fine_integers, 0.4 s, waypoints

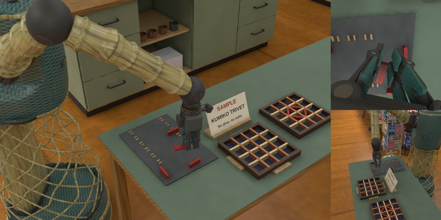R 738 -358 72, -1 5 -100, 31 -95 -5, 17. Base. Camera 747 -1398 982, -7 80 -59, 100 7 -3
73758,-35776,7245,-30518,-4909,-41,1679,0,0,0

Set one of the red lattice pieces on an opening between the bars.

77444,-37793,9379,-28848,-1857,62,0,-3,0,-3
